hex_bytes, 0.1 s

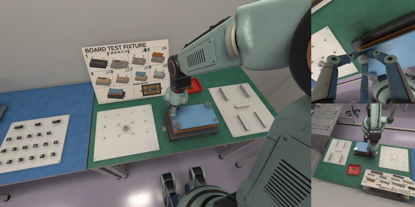R 83 527 326, 0 100 -1, 72 -1 -69, 28, tips 0 -22 146, 20 8 146, -16 15 146. Base. Head -10 56. Camera 643, 0 83 56, 100 0 0

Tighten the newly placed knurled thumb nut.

7E27E879D80180279CB358008008008008008007F17F87FE800800800800800
